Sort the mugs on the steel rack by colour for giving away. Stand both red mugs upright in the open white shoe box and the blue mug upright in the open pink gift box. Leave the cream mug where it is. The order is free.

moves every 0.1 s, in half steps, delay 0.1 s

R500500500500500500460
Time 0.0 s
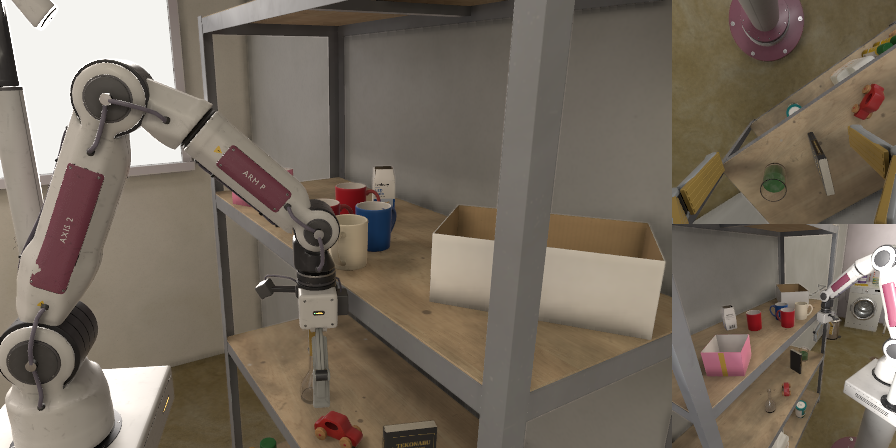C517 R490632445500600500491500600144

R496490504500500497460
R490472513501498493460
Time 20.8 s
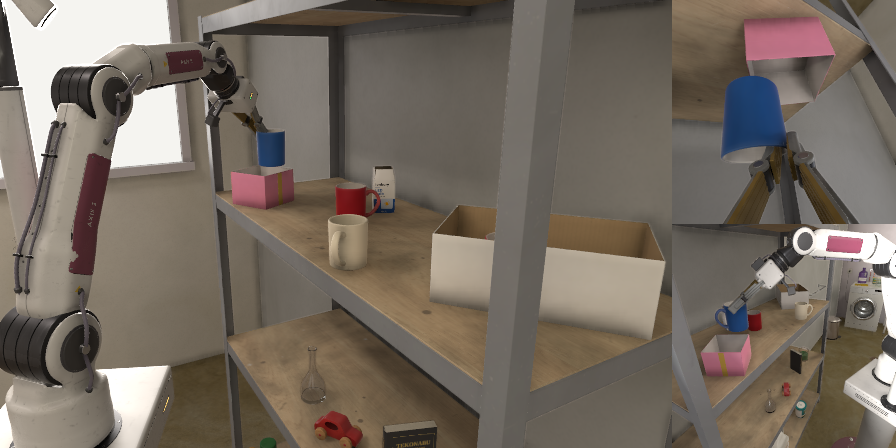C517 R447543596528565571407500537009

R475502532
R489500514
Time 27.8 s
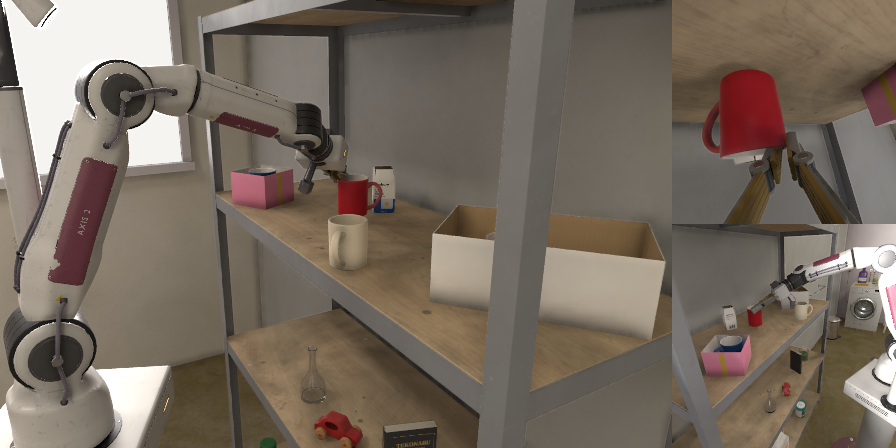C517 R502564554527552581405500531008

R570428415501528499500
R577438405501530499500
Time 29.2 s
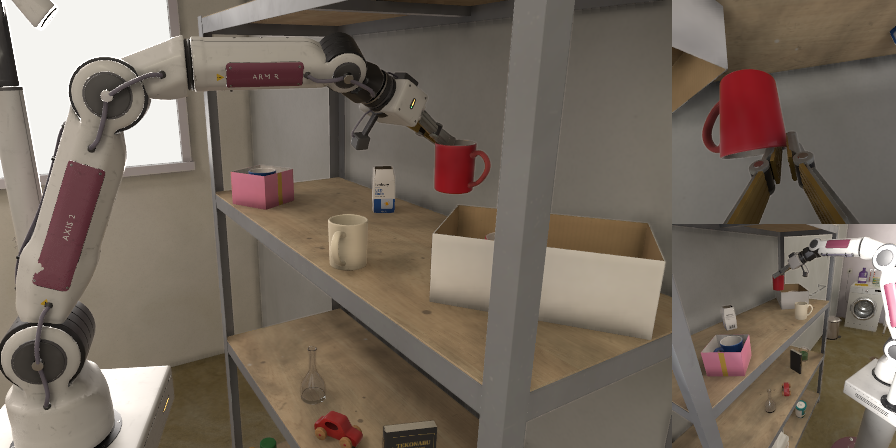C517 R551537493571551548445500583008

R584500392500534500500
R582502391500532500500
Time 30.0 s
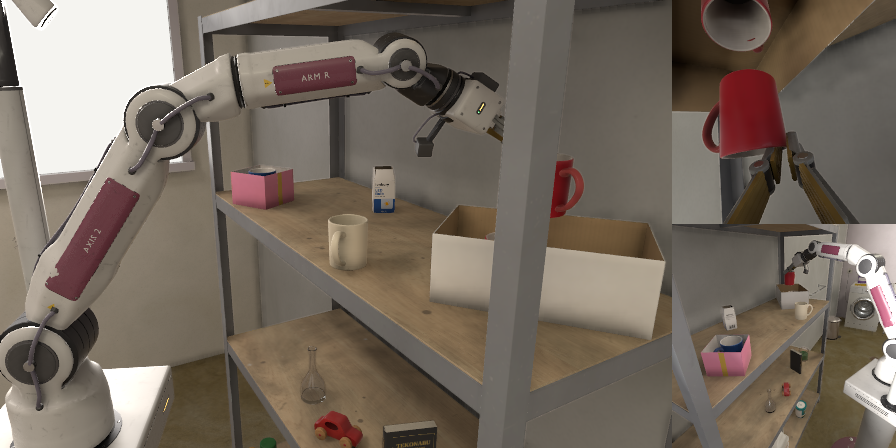C517 R580537455584552516481500598008

R547500440499520499500
R528500465499512499500
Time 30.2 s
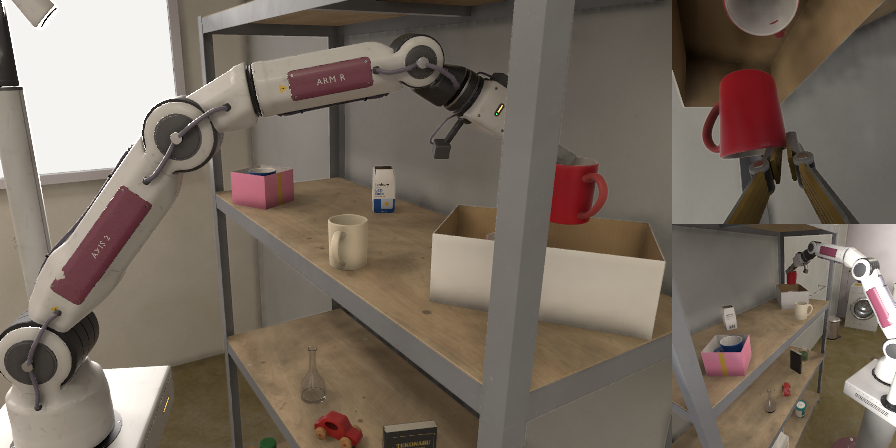C517 R586537447585552510489500599008

hold
hold
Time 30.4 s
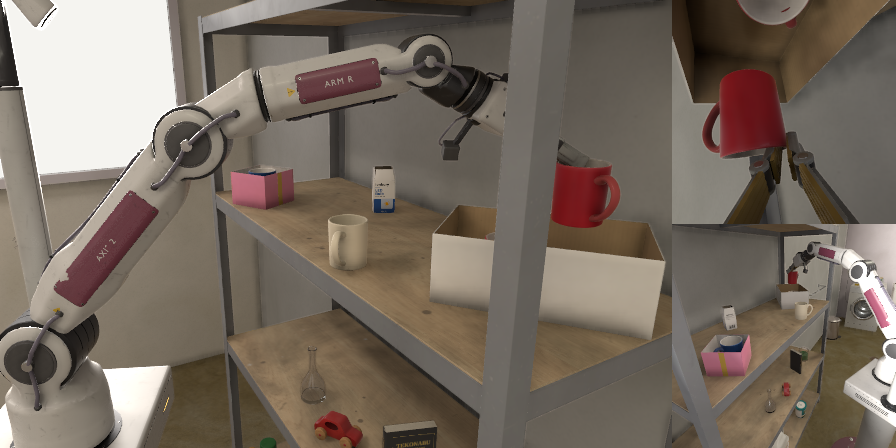C517 R588538444585552507492500600008

hold
hold
hold
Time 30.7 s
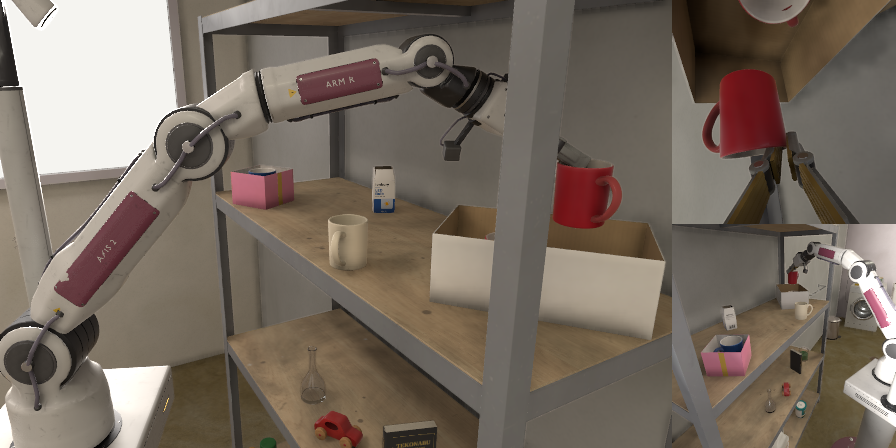C517 R588538444585552507492500600008

R503516500
R507534501
R516562501
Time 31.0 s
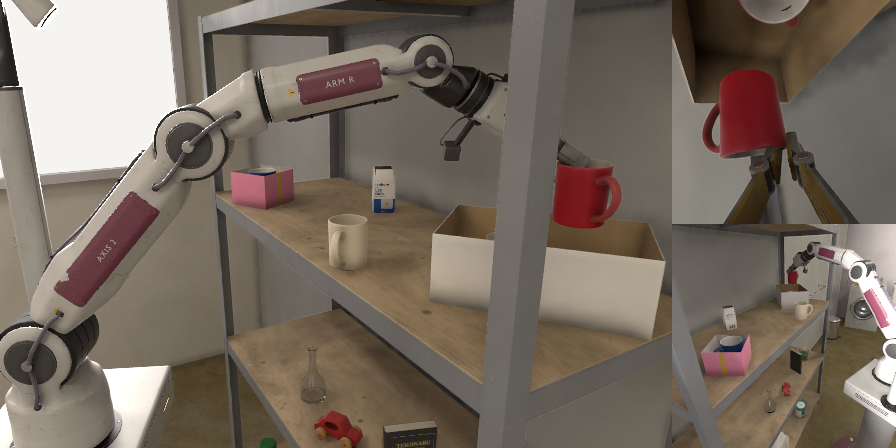C517 R588538444585552507492500600008

R518580501
R520592502
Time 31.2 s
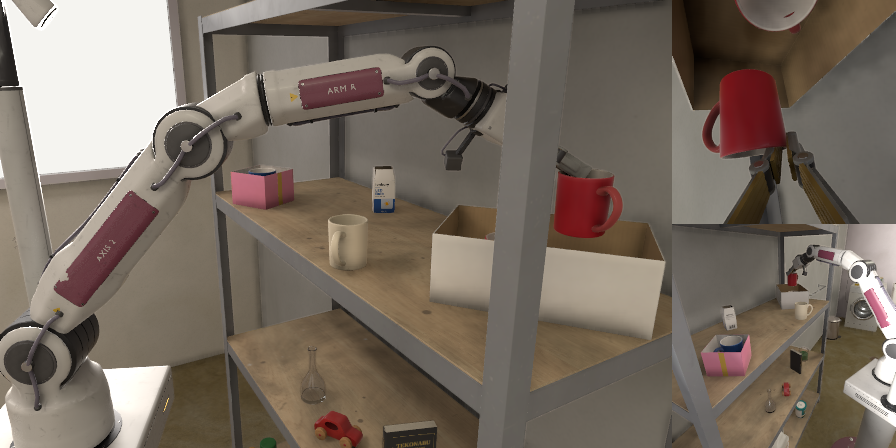C517 R590543444585551507492500600008

R518592501
R516582501
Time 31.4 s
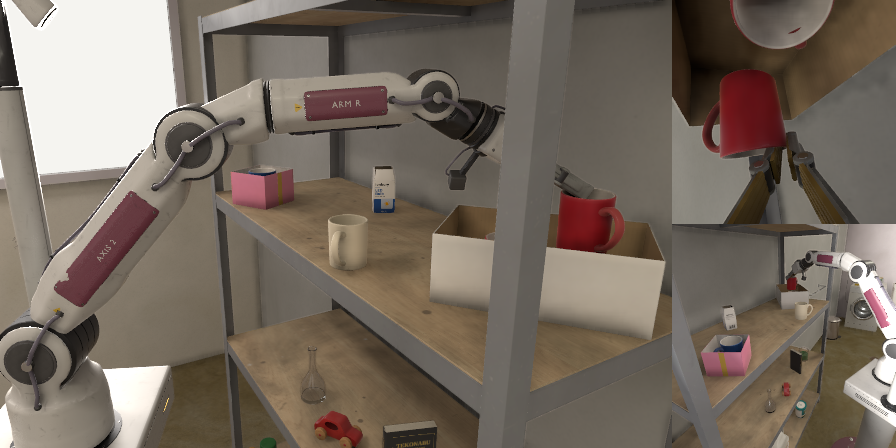C517 R592551444586551507492500600008

R513574501
R510560501
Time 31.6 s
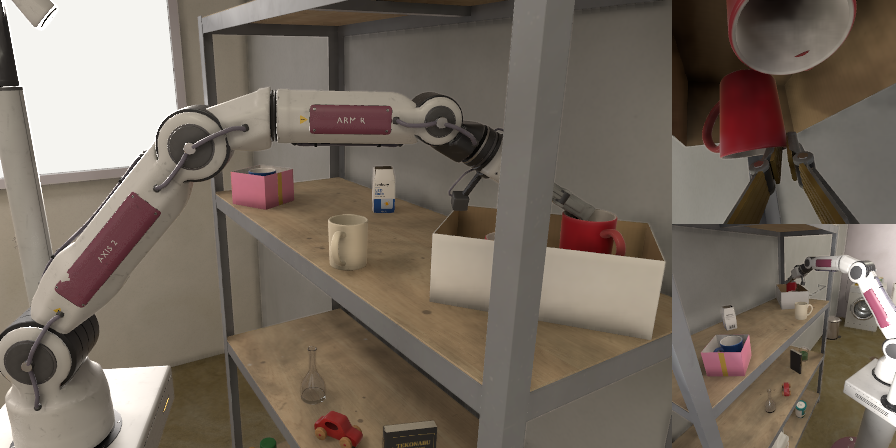C517 R593559444586551507492500600008

R507550501
R503538500
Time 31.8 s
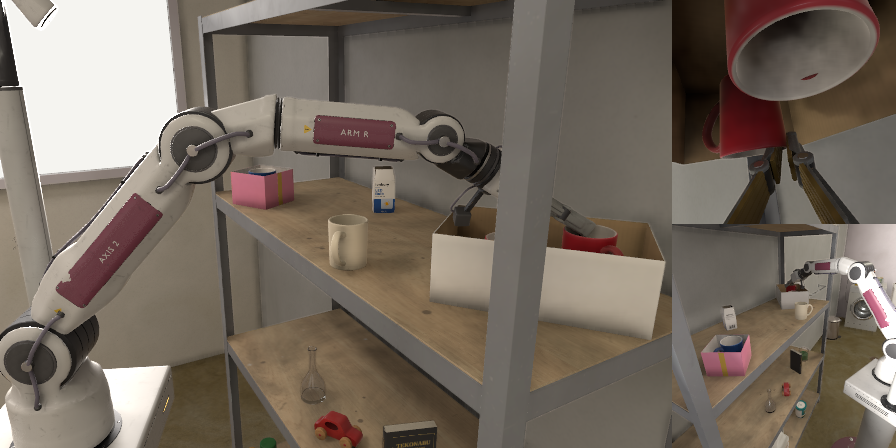C517 R594565445586551507492500600008

R500528500500500500510
R500516500
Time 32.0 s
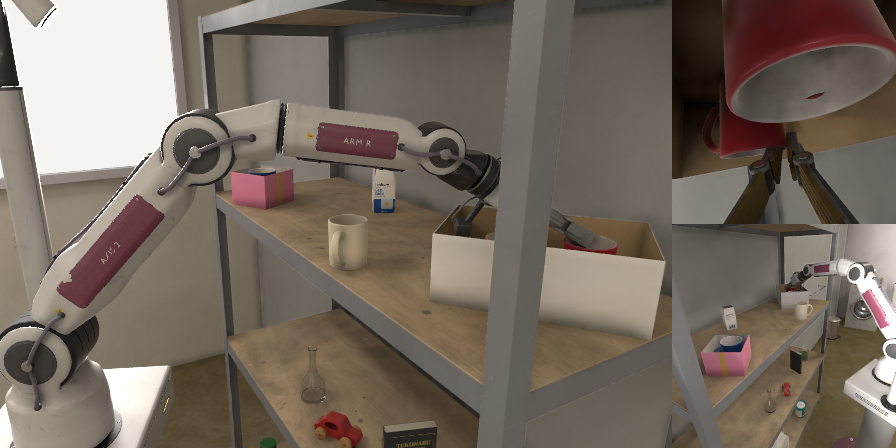C517 R595569445585552507492500600008

hold
hold
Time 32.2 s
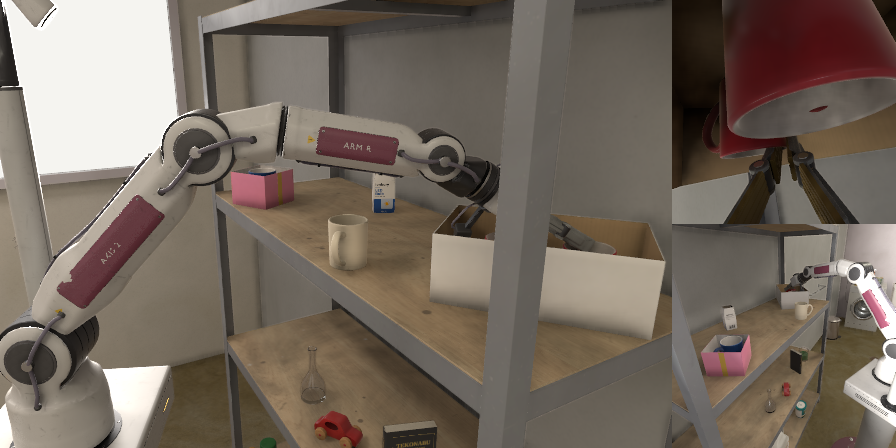C517 R595570445586551507492500600008

hold
hold
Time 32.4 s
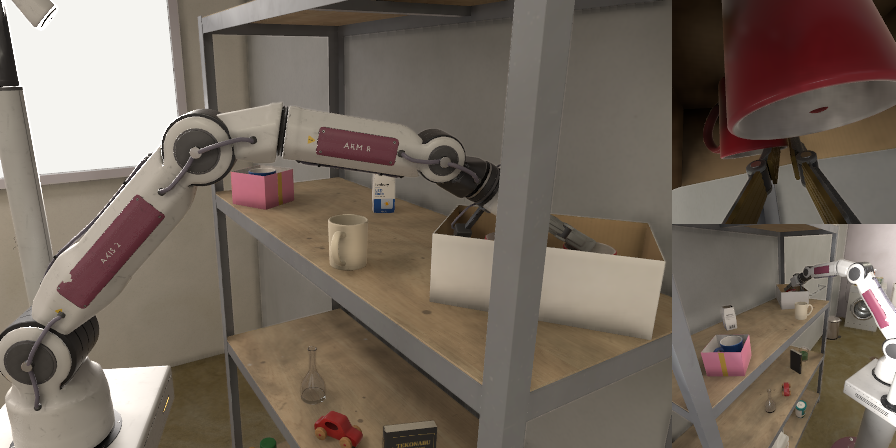C517 R595571445585551507492500600018

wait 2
R500484500
R500464500500500500540
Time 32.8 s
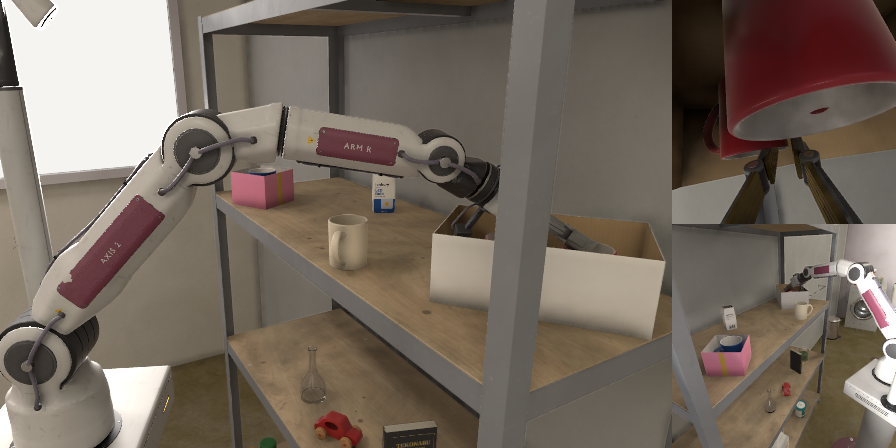C517 R595571445585551507492500600018

R494436500500500500540
R482422499500500500540
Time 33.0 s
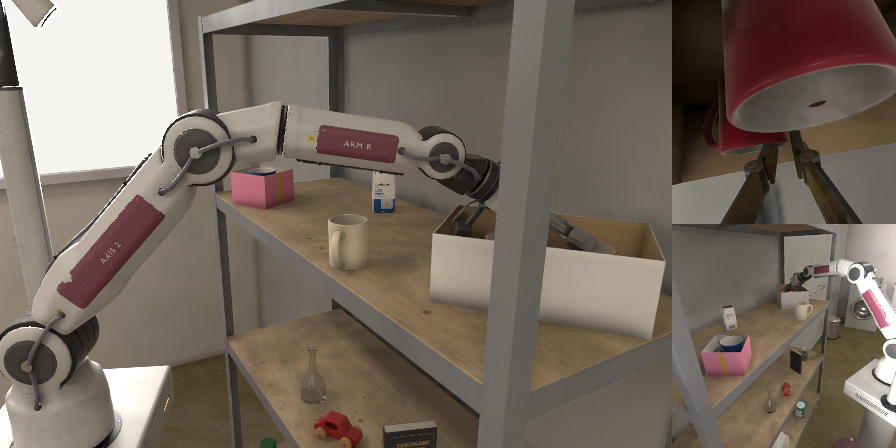C517 R595568445586551507492500600018

R456414497500500500540
R431422494500500500540
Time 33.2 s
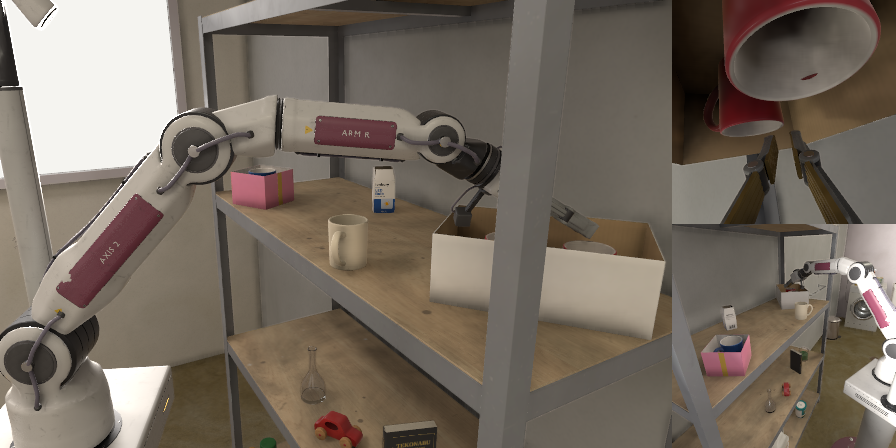C517 R594562445585551507492500600022

R409436493500500500537
R398452491
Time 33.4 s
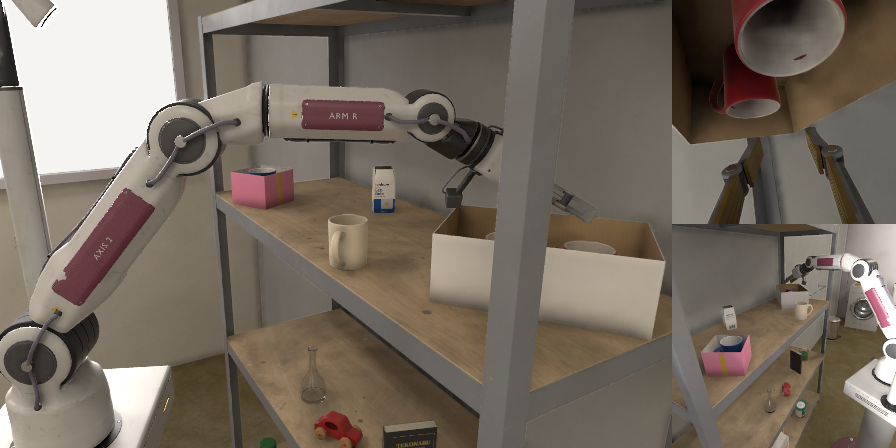C517 R588554444586551507492500600061

R397466492
R402476492
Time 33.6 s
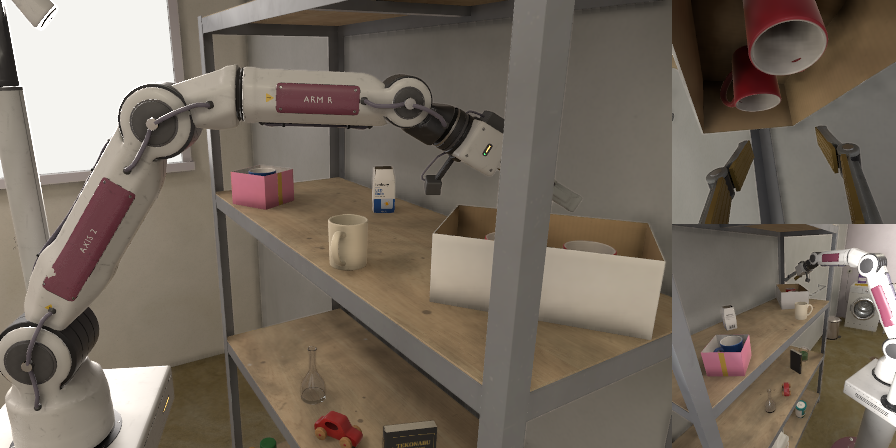C517 R580550444586551507492500600081

R419486495
R439490497
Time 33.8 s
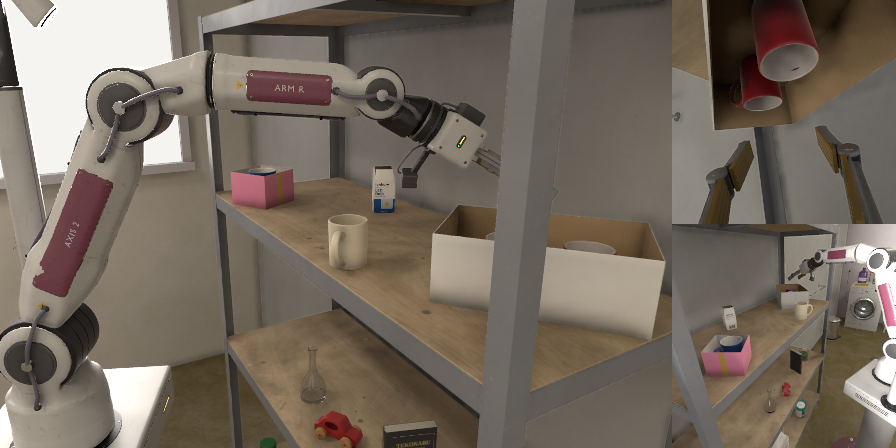C517 R570547443586551507492500600081

R466496498
R484498499
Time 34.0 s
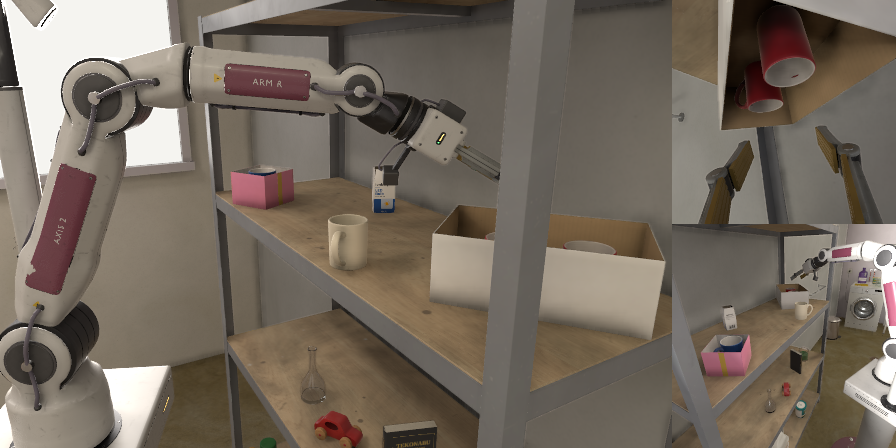C517 R564546442586551507492500600081

hold
hold
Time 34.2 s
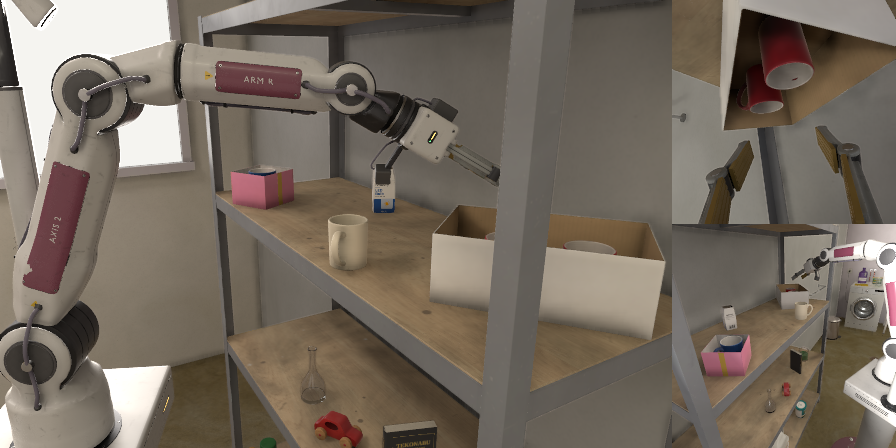C517 R562546442586551507492500600081

hold
hold
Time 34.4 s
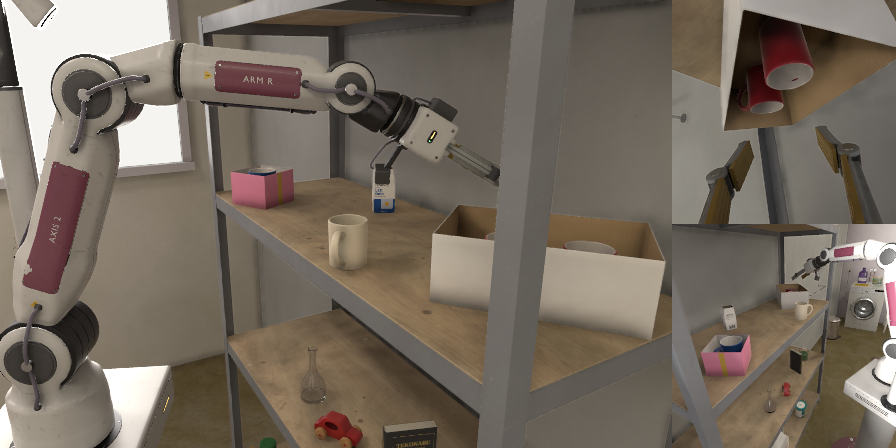C517 R562546442586551507492500600081

hold
hold
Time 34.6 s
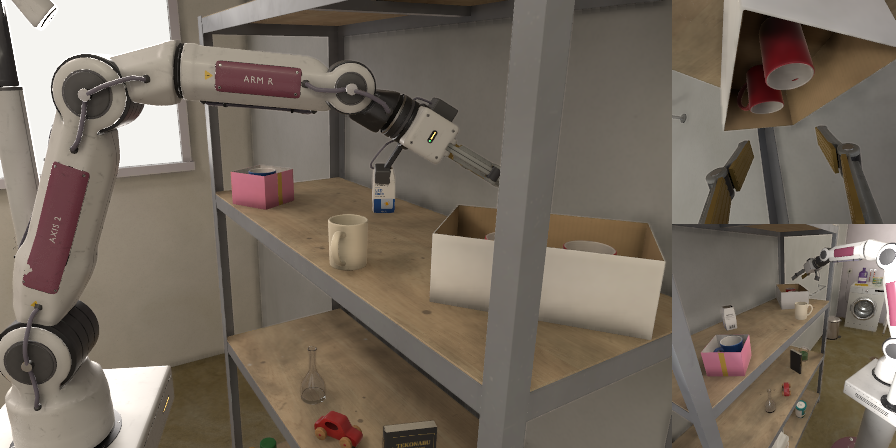C517 R562546442585551507492500600081

hold
hold
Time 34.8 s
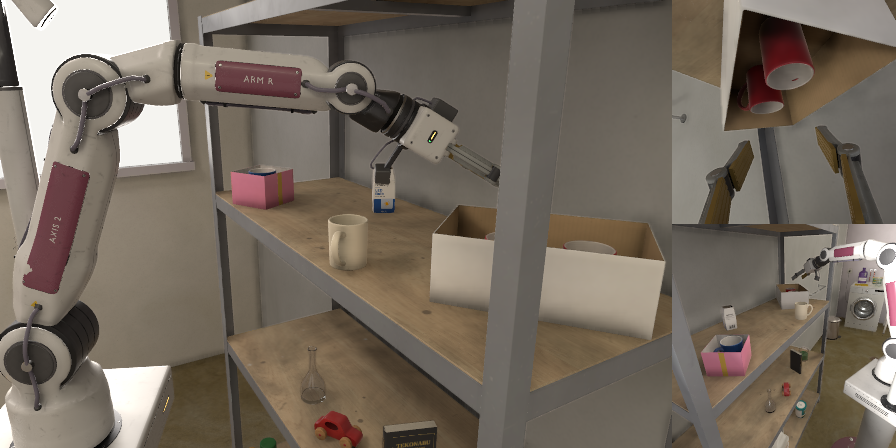C517 R562546442585551507492500600081

hold
hold
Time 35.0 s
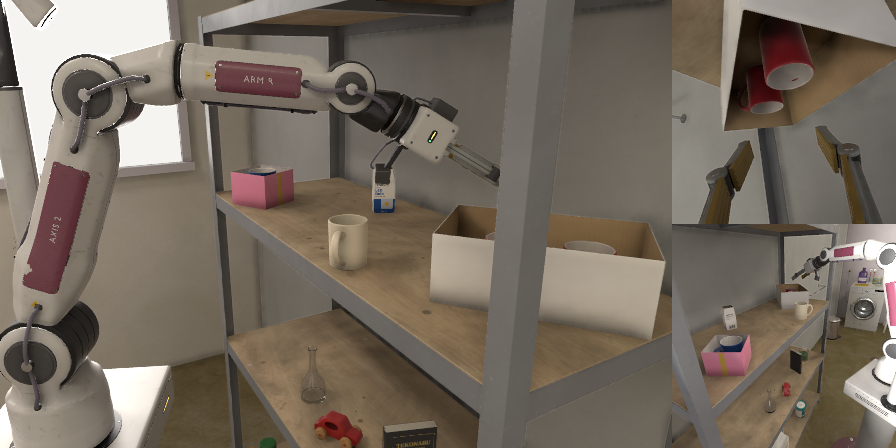C517 R562546442585551507492500600081

done
